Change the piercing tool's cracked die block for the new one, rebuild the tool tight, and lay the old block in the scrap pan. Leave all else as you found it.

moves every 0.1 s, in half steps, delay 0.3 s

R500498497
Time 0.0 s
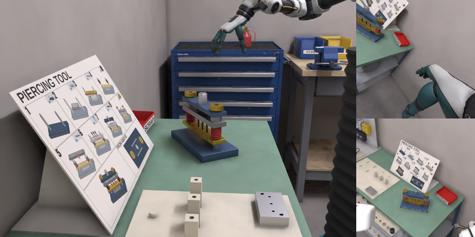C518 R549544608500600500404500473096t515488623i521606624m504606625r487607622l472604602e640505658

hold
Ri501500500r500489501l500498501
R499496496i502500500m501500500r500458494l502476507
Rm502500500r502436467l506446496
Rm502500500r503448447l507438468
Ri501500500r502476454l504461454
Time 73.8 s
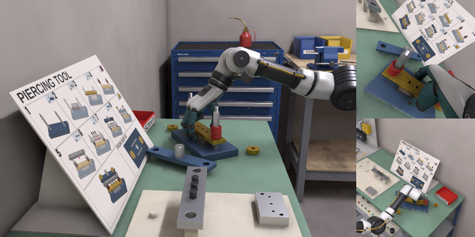C518 R514586493501600500408501461045t515517624i524577625m506577625r490541558l478540553e612552486

R506404497
R506398497
R504404499
R504408499
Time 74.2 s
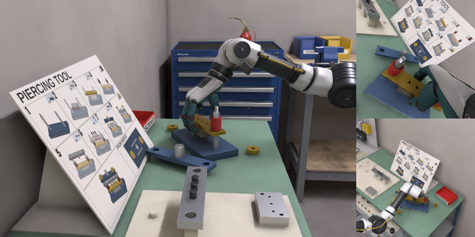C518 R514578493501600500408500461045t515517624i524577625m506577625r490542556l478541551e611550487

R503408494
R500410477500496500500
R493420459500492500500
R490444450501488501500
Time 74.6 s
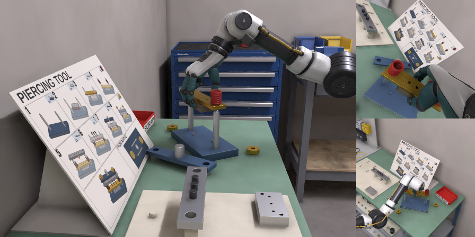C518 R513560493500600500408500461045t515517624i524577625m506577626r490542556l478541551e607543485

R490468450501486501500
R493484456500488500500
R496490456500488500500
R502502439500484500500
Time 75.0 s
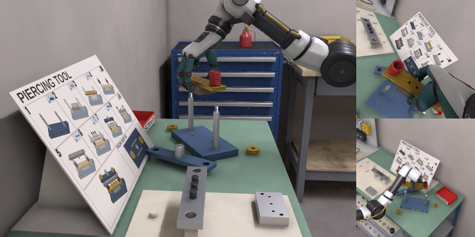C518 R511548485500600500411500455045t515517624i524577625m506577626r490542556l478541551e601534476

R511516419501478501500
R526536413501476501500
R543552415500476500500
R552560421499476499500
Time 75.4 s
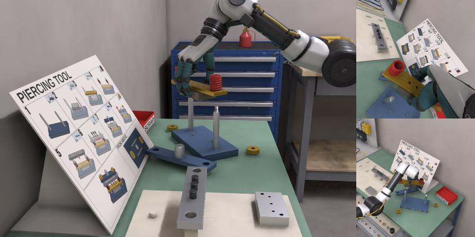C518 R509550474501600500416501445045t515517624i524577625m506577626r490542556l478541551e598532470

R551560424499476499500
R552560421500478500500
R550558423500478500500
R544552434499478499500
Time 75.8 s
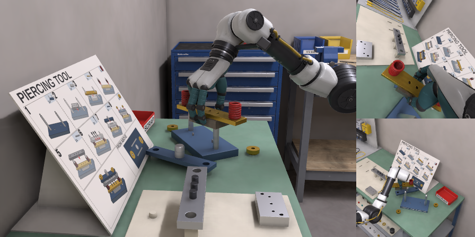C518 R517564457501600501427501431045t515517624i524577625m506577626r490542556l478541551e603548470

R536546448499482499500
R524544465500490500500
R514538480500496500500
R507518493
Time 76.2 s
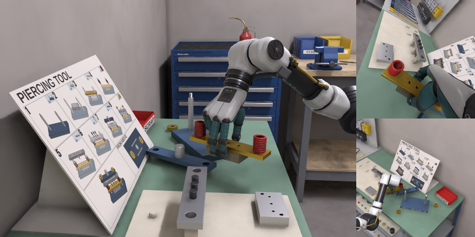C518 R526578442501600501439502421045t515517624i524577625m506577626r490542556l478541551e610562468

R504498499
hold
hold
R506496500
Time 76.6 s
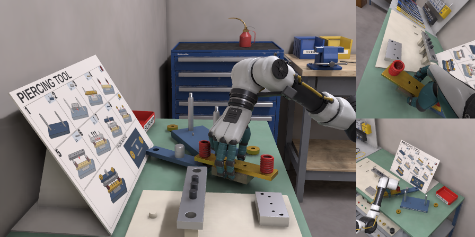C518 R528587438501600501442502419045t515517624i524577625m506577626r490542556l478541551e613568467

R506506500501500501500
R506508500
R504504499
R504500499
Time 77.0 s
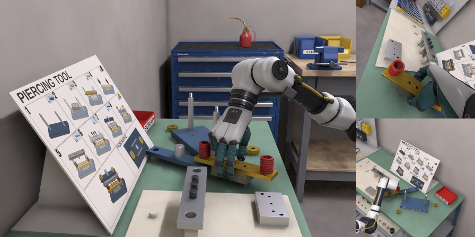C518 R528588438501600501442502419045t515517624i524577625m506577626r490542556l478541551e613568467

R504500499
R504498499
hold
hold
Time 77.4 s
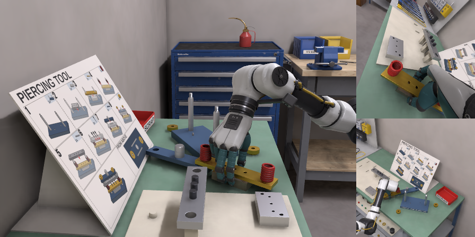C518 R528591439500600502442501419045t515517624i524577625m506577625r490542556l478541551e615569467

hold
R503498500t502531492i498484497m500485495r500501500
Rt500499500i500499500m500499500r500500499
R504496499t500498500i500502500m500502500r500499500
R503492500t500496500i500504500m500504500r500499500
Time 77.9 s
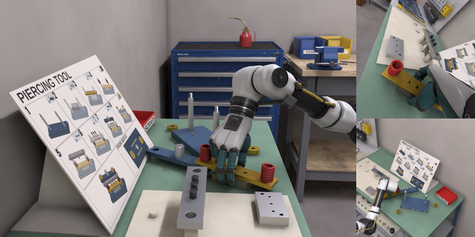C518 R528591438500600501442501419045t515516624i524577625m506577625r490542556l478541551e615569467

R503472500t501489499i500510500m500510500r500499502l500499501
R504448499t501488499i500513500m500513500r500499504l501497503
R506426494t500493500i500507500m500506500r500499507l501498505
R507420490500502500500t500501500i500499500m500500499
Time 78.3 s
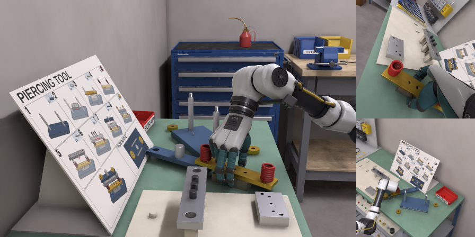C518 R528591438501600502442502419052t515513625i524580625m506580626r490541556l478541551e615569467

R509434480500510500500
R510460473500520500500i500498500r500500502l500501503
R513482468500530500500r500500502
R516490465500536500500r500500502l500500502
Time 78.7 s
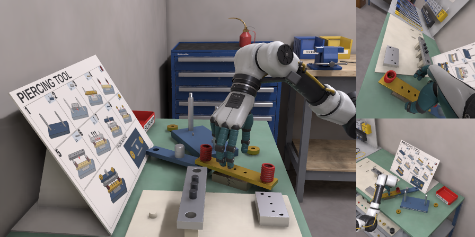C518 R529576437500600502441501420068t515505624i524588626m506588625r490540563l479539556e611565466

R519494459500538500500r500500502l500500501
R519494453499540501500l500500501
R519496453500540500500l501500501
R519498453500538500500
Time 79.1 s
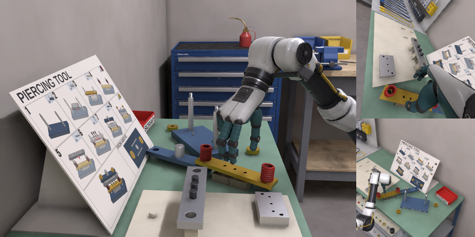C518 R531573431501600501424501435065t515506624i524587626m506587625r490540565l478540558e612568460

R517498455501538501500
R517502458501538501500
R517506458500538500500
R517512458500536500500
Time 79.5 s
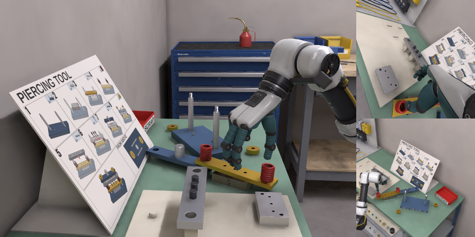C518 R535573421500600500409500459065t515507624i524587626m506587625r490540566l479539559e616574447

R517522455501536501500
R519532451501536501500
R519534453500534500500
R517532461500532500500
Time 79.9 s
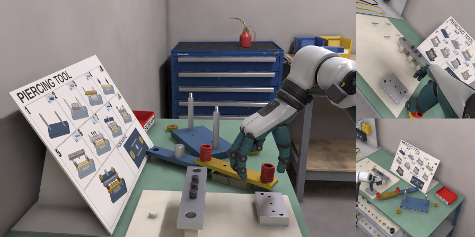C518 R538576412500600500401500486065t515507624i524587626m506587625r490540566l479539559e621577431

R511518477
R506504492501506501500
hold
hold
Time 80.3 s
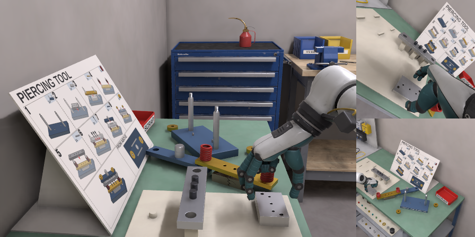C518 R541583403500600500400500510065t515507624i524587626m506587625r490540566l479539559e629578418

R501496499
R501496499
R501502499
R500514500499500499500
R499524501
